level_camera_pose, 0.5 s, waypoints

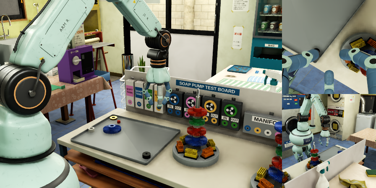R 59 411 1078, 0 100 0, 90 0 -43, 41, tips 0 -28 147, 25 14 147, -24 14 146. Base. Camera 1359, -1 33 95, 100 2 0
R515603519500600500590500457041t500500500i500500500m500500500 B500500500

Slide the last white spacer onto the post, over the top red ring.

R473617540499600499591500458041t500501500
